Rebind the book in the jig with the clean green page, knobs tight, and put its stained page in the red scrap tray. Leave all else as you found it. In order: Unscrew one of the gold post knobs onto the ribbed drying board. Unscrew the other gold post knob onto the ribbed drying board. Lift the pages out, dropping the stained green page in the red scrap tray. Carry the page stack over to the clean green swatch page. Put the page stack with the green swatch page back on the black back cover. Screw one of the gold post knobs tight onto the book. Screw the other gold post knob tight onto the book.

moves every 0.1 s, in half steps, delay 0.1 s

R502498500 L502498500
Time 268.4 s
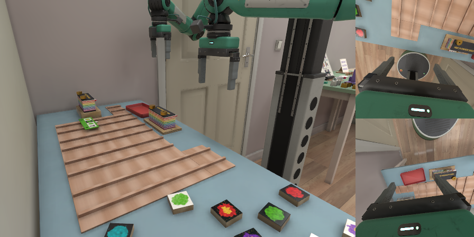C520 R481517487501600500557499418110e524482567 L527530399500600500444500583110e612477359

B503503502
B509510506
B517519512
B526528517
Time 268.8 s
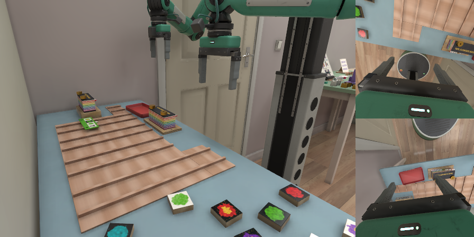C520 R480517481501600499558499419110e522482560 L528529393500600499442500582110e613477353

B533536522
B538543526
B540546528
B541546528
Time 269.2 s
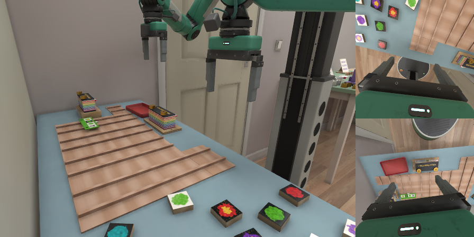C520 R478517444501600500564499423110e513482528 L532530360500600500436500577110e620477329

B540545528
B538543527
B534538523
B527530519
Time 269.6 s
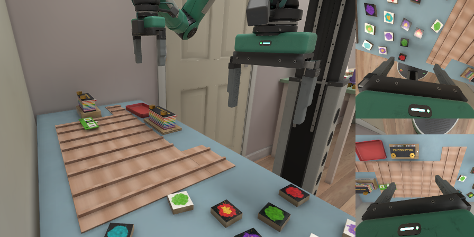C520 R479517409501600500570500429110e507482495 L539530329500600500430500572110e629477305

R503498503 L503498503 B519521514
B511512508
hold
hold
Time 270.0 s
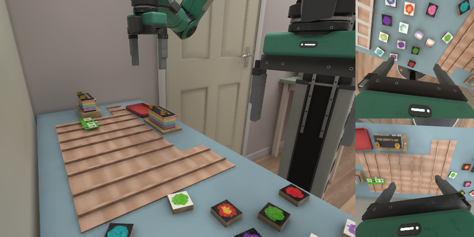C520 R480517396501600500572500431110e506482484 L543530319500600500428500570110e633478297

hold
hold
hold
hold
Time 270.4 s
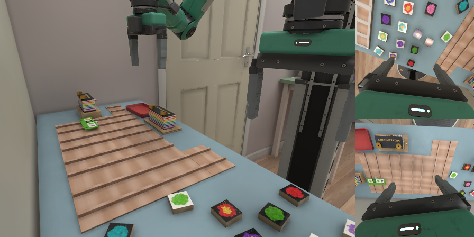C520 R480517397501600500572499431110e506482484 L542530320500600500428500570110e633477297

hold
hold
hold
hold
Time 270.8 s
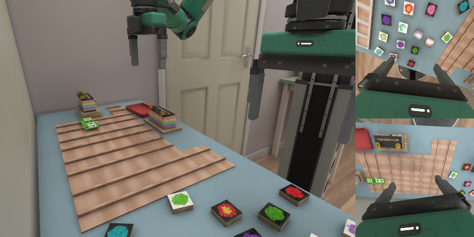C520 R480517397501600500572499431110e506482484 L542530320500600500428500570110e633477297

R503502499 L503502499
R503514499e498516495 L503514499e497516501
R503530499e499534497 L502532501e497534501
R502542501e499544497 L502544501e497542501
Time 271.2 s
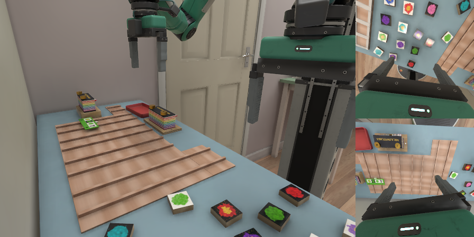C520 R480521397501600500572499431110e506486484 L542534319500600500428500570110e633481297

R502548501e501544498 L502548501e497542501
R504548502e501542498 L502546501e499542502
R504536502e499540497 L504536502e498540499
R502520501e496536494 L504522500e497534497
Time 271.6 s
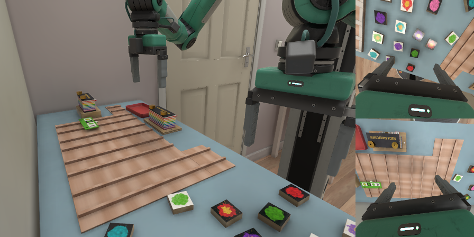C520 R480531397501600500572499431110e506495484 L542544320500600500428500570110e633490298

L503506499
hold
hold
hold
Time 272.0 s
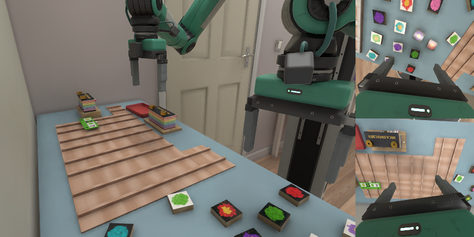C520 R480532397501600500572499431110e506497484 L542545319500600500428500570110e633492297

hold
R506504511500508500460e493490512
R508508523501520503460e492482529
R514514540499534502460e512490539
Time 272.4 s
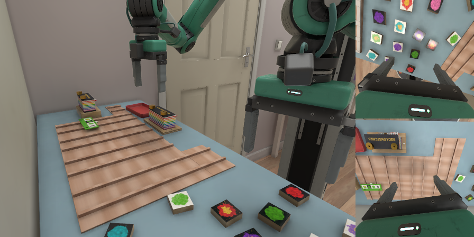C520 R480533399500600500567500426080e505495488 L542545319500600500428500570110e633492297

R519522555500546500460
R523530572500560500477
R526534584500570500500
R527538587499572502500
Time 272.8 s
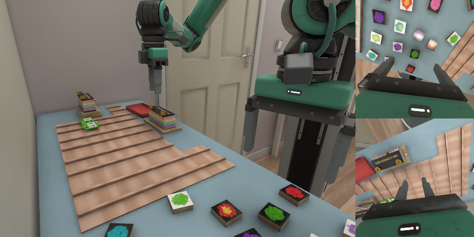C520 R485539414501600500529500404038e517496501 L542545319500600500428500570110e633493297

R526542580499570502500
R521552556502558501500
R510558528502540501500
R505548509502524501500
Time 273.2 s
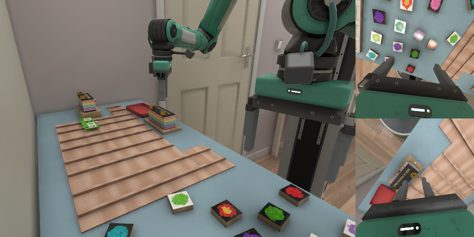C520 R488550427500600500486500401038e534499508 L542544320500600500428500570110e633493297

R504530502500512500500
R502514501
hold
hold
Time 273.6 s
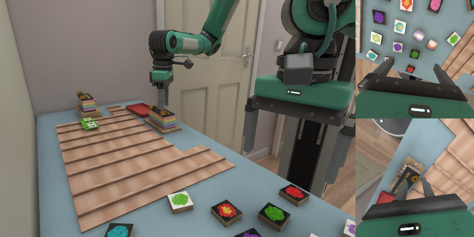C520 R488555427500600500480500402038e536500507 L542545319500600500428500570110e633493297

hold
R503498499
hold
R503496499
R504496500
R504496500
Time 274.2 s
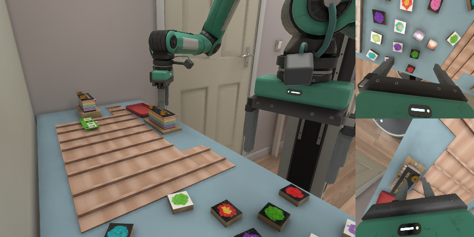C520 R489555427500600500481500402038e536500507 L542545319500600500428500570110e633493297

hold
hold
R503502499500518500500
R503506499500540500500
R502512501500566500500
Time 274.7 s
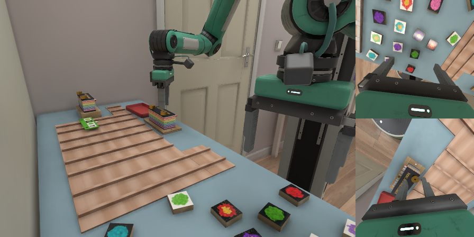C520 R489555427500600500471500404038e540502504 L542545319500600500428500570110e633493297

R502516501499588502500
R502518501502598501500
R502516501502592501500
R502512501500572500500e547526448
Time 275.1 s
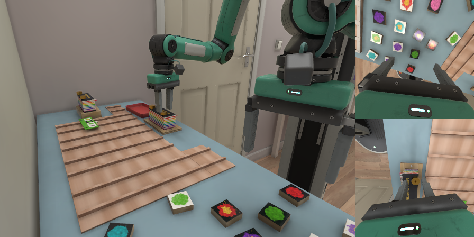C520 R488559427501600500419501441038e555512491 L542545319500600500428500570110e633493297

R502508501499546502500e528514468
R502504501501522503500
R502500501
R502498501500500500500
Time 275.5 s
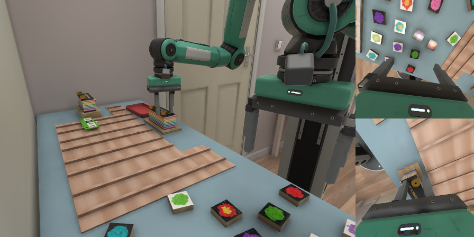C520 R489561426500600500405500468038e559514487 L542545319500600500428500570110e633493297

R502498501
hold
R499502502
R497506503
hold
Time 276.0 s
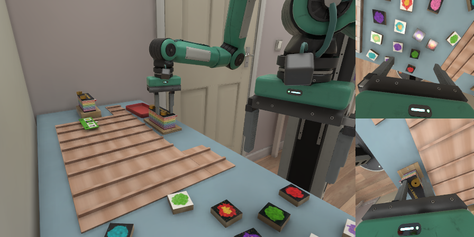C520 R488561427500600500405500468038e559514487 L542545319500600500428500570110e633493297

hold
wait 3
R501500503
hold
hold
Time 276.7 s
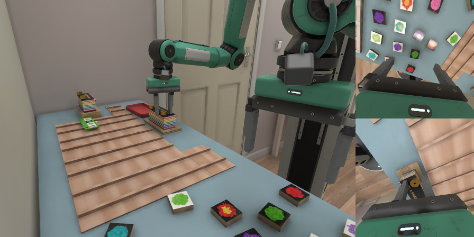C520 R488562427500600500405500468038e558514487 L542545319500600500428500570110e633493297

hold
R504498502500494500462
R504498502500486500500
R502498501500474500500
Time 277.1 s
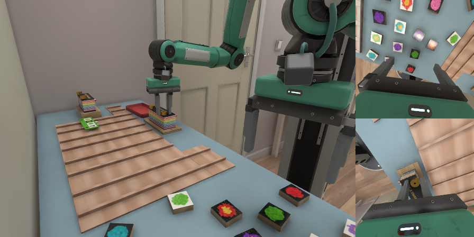C520 R488562427500600500407500463022e558513488 L542545319500600500428500570110e633493297

R502498501500458500500
R500498500500438500500
R500498500500418500500e439466555
R500498500500402500500
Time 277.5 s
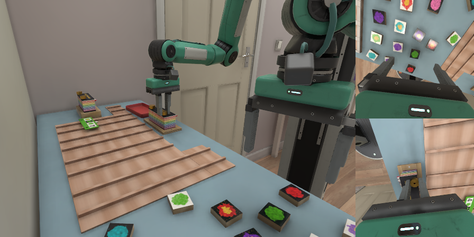C520 R488562427500600500431500428022e549509497 L542545319500600500428500570110e633492297

R502498501500390500500
R501498503500386500500
R501498503500386500500
R501498503500386500500
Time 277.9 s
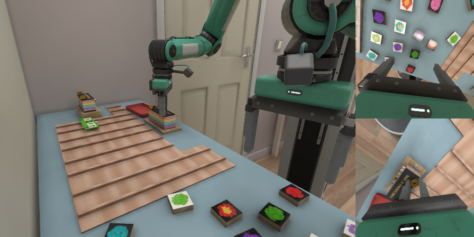C520 R488562427500600500506500400022e532497508 L542545319500600500428500570110e633492297

R502498501502386501500
R501498503502386501500
R501498503503386499500
R501498503503384499500
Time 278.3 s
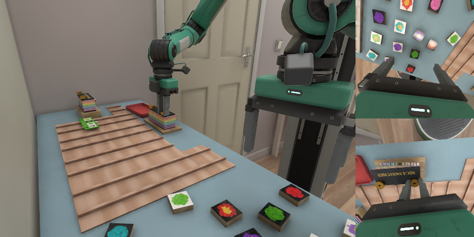C520 R488562427500600499580499440022e515485513 L542545319500600500428500570110e633492297

R500498504502386501500
R498498504502386501500
R498498504502386501500
R498498504503386503500
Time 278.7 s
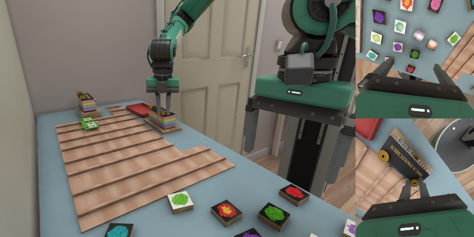C520 R488562427501600499598499520022e503474513 L542545319500600500428500570110e633492297

R498498504503386503500
R498498504503386503500
R497496503501384503500e472478489
R497496503501386503500
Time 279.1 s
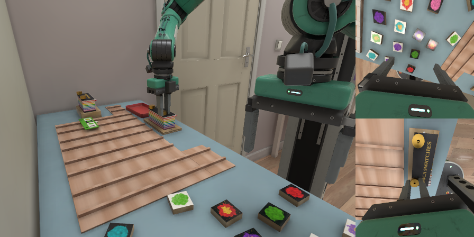C520 R489562427501600499550500587022e496467511 L542545319500600500428500570110e633493297

R495498502501384503500
R495498502501386503500
R496498500500386504500
R496498500500386504500
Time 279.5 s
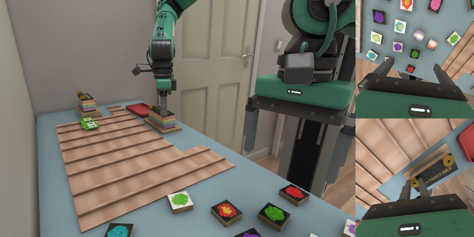C520 R489562427502600500467501595022e491463509 L542545319500600500428500570110e633493297

R496496498500392504500
R496496498500432504500
R496496498499474502500
hold
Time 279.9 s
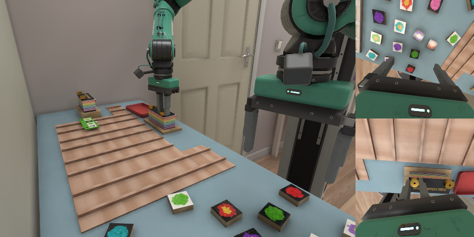C520 R488562428502600500425501566022e489460508 L542545320500600500428500570110e633493297

hold
R502498501500500500500
hold
hold
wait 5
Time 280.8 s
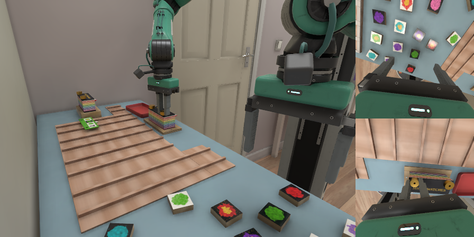C520 R488562428502600500425501566022e488460508 L542545319500600500428500570110e633493297

R502498501499508502513
R499498497500546504500
R497498497501588503500
R501498498499608502500
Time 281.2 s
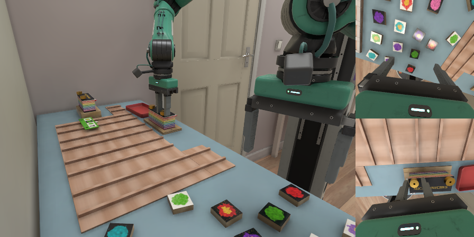C520 R488562427500600500451500587035e490462509 L542545320500600500428500570110e633493297

R503496499497614501500
R504498500498616499500
R502498501500616500500
R502498501500616500500
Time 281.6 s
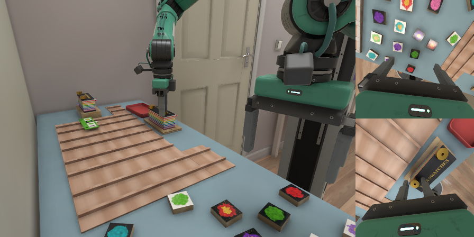C520 R488562427500600500535500594035e494466511 L542545319500600500428500570110e633493297

R503498499500614500500e529532508
R503498499500614500500
R504498502500616500500
R502498501499614502500
